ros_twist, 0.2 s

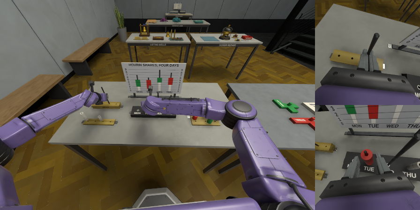R 621 20 116, 73 13 -67, 18 -98 0, 48. L 723 321 106, 77 -4 -63, -5 -100 0, 6. Base. Head -4 46. Camera 131 -6 610, 69 -5 -72, -8 -100 0

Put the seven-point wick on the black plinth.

right_twist: {linear: {x: -0.092, y: -0.084, z: 0.039}, angular: {x: 0.00, y: 0.00, z: 0.02}}
right_gripper: {position: 0.048}
left_twist: {linear: {x: -0.049, y: -0.098, z: 0.058}, angular: {x: 0.00, y: 0.02, z: -0.11}}
left_gripper: {position: 0.000}
cmd_vel: {linear: {x: 0.000, y: 0.000}, angular: {z: 0.00}}
head: {pan: 0.00, tilt: 0.00}
